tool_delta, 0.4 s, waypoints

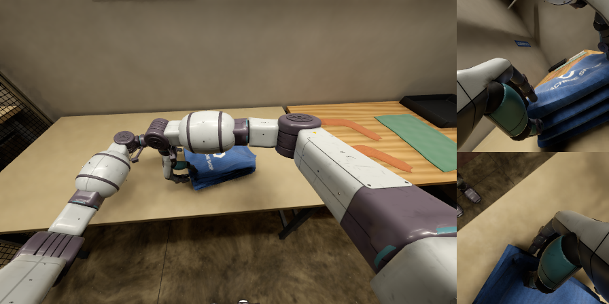R -177 590 393, 60 77 23, -72 64 -28, 38, tips 21 29 153, 29 87 155, 6 87 155. L -244 581 567, 63 74 24, -69 67 -26, 36, tips 21 -30 153, 30 -86 154, 6 -86 154. Base. Head -5 48. Camera 673, 0 74 67, 100 0 0

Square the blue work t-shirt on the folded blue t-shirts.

R501504490500500500499t500500500i500500500m500500499 L500504490500500500501t500500500i500500501m500500501 B500500500
